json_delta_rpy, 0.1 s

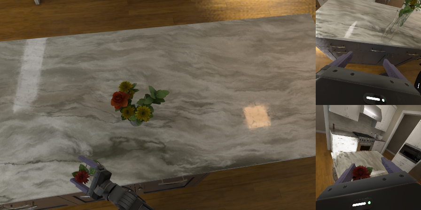R 585 -64 1337, 96 6 -27, 19 -84 51, 92. L 496 271 1127, 44 -59 -68, -80 -60 0, 110. Camera 236 -34 2523, 20 -36 -91, -81 -59 5

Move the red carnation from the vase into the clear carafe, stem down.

{"right": {"position": {"x": -7.6, "y": 4.7, "z": 10.9}, "rotation": {"roll": -0.1, "pitch": 0.2, "yaw": 0.0}, "grip": 0.98}}
